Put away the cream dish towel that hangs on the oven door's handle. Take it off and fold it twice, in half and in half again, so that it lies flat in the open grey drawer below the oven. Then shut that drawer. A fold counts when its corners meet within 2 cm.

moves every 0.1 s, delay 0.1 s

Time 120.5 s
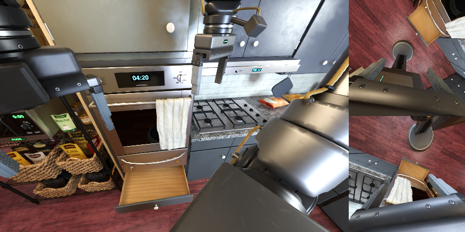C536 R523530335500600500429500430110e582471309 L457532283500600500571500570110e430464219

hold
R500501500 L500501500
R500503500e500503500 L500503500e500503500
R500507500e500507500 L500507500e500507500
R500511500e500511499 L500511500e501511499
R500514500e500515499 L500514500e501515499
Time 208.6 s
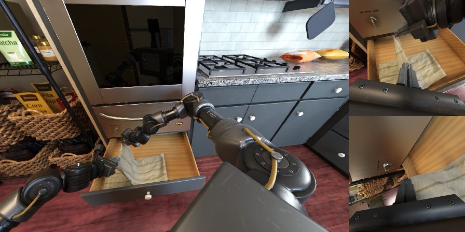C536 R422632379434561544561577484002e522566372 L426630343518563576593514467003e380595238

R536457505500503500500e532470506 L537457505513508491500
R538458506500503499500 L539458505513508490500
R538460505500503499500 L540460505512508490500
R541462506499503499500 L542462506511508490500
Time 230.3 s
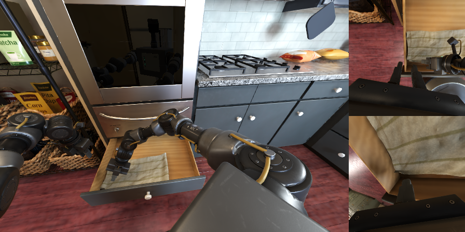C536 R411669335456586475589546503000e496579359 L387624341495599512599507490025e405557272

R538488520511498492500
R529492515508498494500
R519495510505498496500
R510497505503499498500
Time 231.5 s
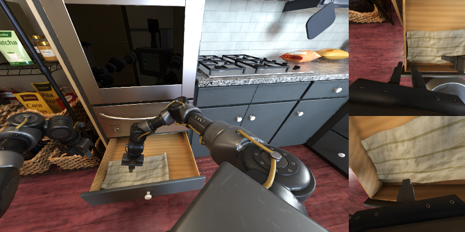C536 R433665344470595491594531514000e506570366 L387624341495599512599507490025e405557272

R545515505504500490500e512497505
R547516505505500490500
R544516505505500490500
R539518504504500491500
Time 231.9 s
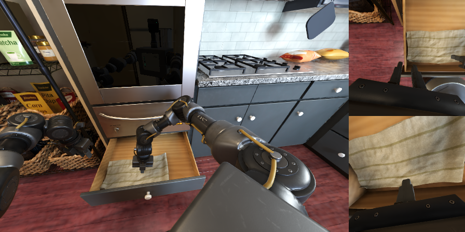C536 R451671346483598497597518515000e510569368 L387624341495599512599507490025e405557272

R532520504503500492500
R524522503502500494500
R518522502502500495500
R514520501502500496500
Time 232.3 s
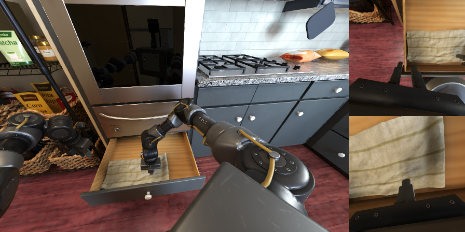C536 R462679348492600501598508515000e513573368 L387624341494599512599507490025e405557272

R511518501501500497500
R508513501501500498500
R505509501
hold
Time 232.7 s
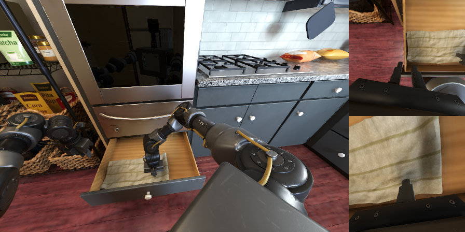C536 R466685348496600502599504516000e513577367 L387624341494599512599507490025e405557272

hold
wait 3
R500501500
R500503500
R500505500500501499500
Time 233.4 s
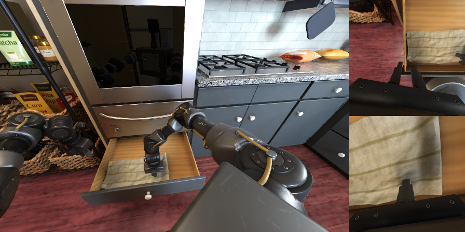C536 R467686348496600503599504516000e513578367 L387624341494599512599507490025e405557272

R500505500
R500504500
R500503499
R500502499
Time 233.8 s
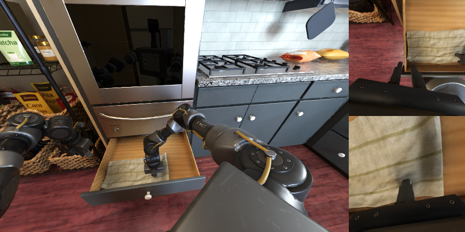C536 R467688348497600503599503515000e512579366 L387624341494599512599507490025e405557272

R500502499
R500502500
R500503500
R500503500
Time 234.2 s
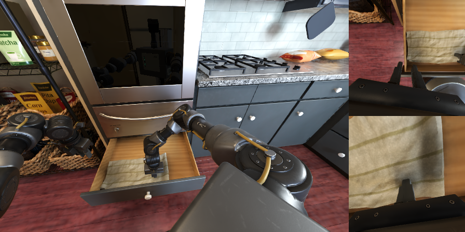C536 R467689348497600503599503515000e512580366 L387624341494599512599507490025e405557272

R500503500
R500500500
hold
hold
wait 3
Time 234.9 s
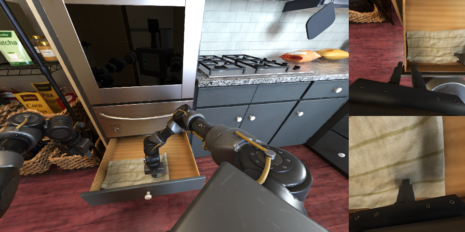C536 R467689348497600503599503515000e512580366 L387624341494599512599507490025e405557273

R502500500
R503500500
R505500501
R506500501
R507500501
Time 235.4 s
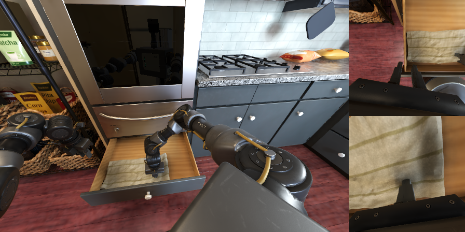C536 R468689348497600503599503515000e513580366 L387624341494599512599507490025e405557273

R507501501
R506501501
R505500501
R504499500
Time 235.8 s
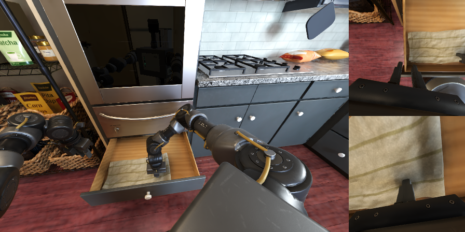C536 R470689349497600503599503515000e515580367 L387624341494599512599507490025e405557273

R502497500
R501492500
R500486500
R501477500
